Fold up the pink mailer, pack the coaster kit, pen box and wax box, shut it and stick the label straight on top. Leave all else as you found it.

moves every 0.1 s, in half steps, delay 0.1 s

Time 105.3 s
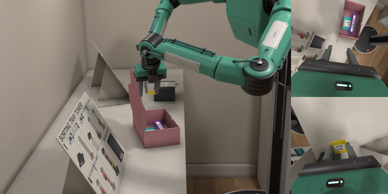C520 R501686780500600500400500500044e532579851 L498639643492593537597498525050e585606582

hold
hold
R502492482500512500500e487496489
R501484462500528502500
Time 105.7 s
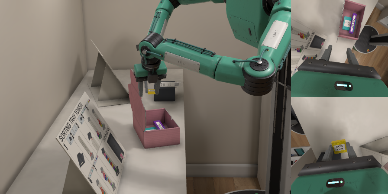C520 R501686780500600500400500500044e532579851 L498639643492593537597498525050e585606582

R500474436502544502500
R499468418502556500500
R499468401500564500500
R500474394500566500500e450520429
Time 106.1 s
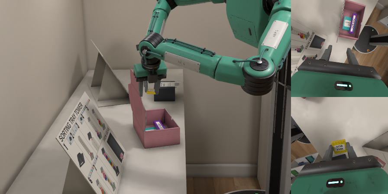C520 R501681768500600501404500529044e526580845 L498639643492593537597498525050e585606582

R498484385500566502500e446524413
R495490379500562502500e447526403
R493496375500554500500
R489498373500546500500
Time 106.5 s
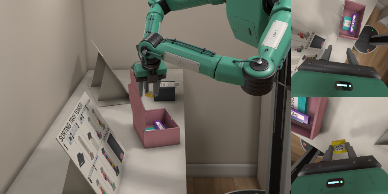C520 R500678744500600500428500569044e516585828 L498639643492593537597498525050e585606582

R487500372500540502500
R489500373500540502500e472528383
R493498375500542502500e479524382
R497500379498542502500e488526386
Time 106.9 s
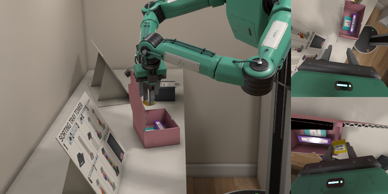C520 R497678717500600501453500588044e508592804 L498639643492593537597498525050e585606581

R505514398498532502500e499530401
R513530423500520502500e507532420
R512552453500510502500e513538441
R508568475e516542457
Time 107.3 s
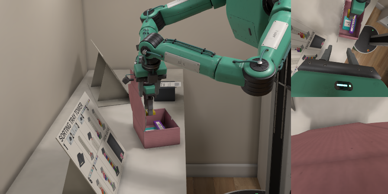C520 R498681695500600501475499597044e507597783 L498639643492592537597498525050e585606581

R505572490498500500500e516540473
R502564498e516534481
R502548504
R504530504
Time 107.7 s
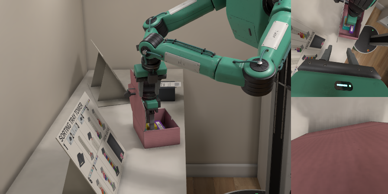C520 R498695691500600500477500597044e510605776 L498639643492592537597498525050e585606581

R502514502
R500502502500500500519 L500502504
L493520515
R500496502 L484540527500502500500
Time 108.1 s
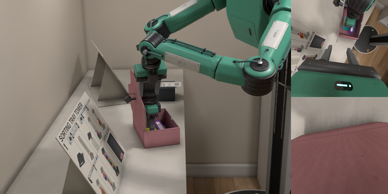C520 R499699691500600500477500597049e511607776 L498639643492592537597499525050e585606582

R502470502 L479550534
R502438502 L479546532498502500500
R500410502498496502500e478454518 L490530523
R499396508498488502500e476442526
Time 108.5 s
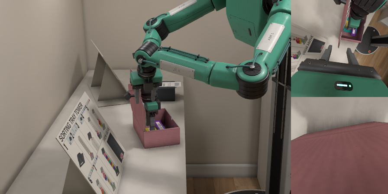C520 R499694691500600500477500597063e510605777 L494649649493593537597498524050e581610587

R495398532494466503500e479440556
R491408559487446507500e486442591 L502496500
R486424589483440507500e495442620
R482436607485440507500
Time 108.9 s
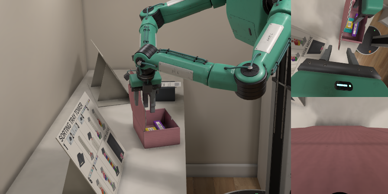C520 R497673697497600495456503589063e506592789 L494650650493593537597498524050e581611588

R482444615485440507500
R484448611485440507500
R488452589485438507500
R488458565485434507496
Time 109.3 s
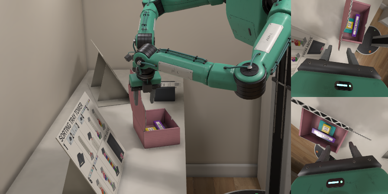C520 R493661719497598482422508561063e510582818 L493650650493593537597498524050e581611588

R477464532483432509500e520476546
R463470511483432509496
R446476495483434509500
R437480488485438507496
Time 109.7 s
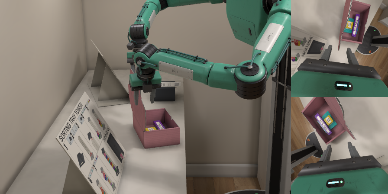C520 R488653728502595470402507517055e515577830 L493650650493593537597498524050e581611588

R443486487487450507500
R459490488491464505500
R478496494496480504500
hold
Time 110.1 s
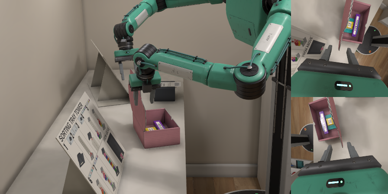C520 R476650726510593464402503480051e514578827 L493650650493593537597498524050e580611588

hold
hold
hold
R502498500
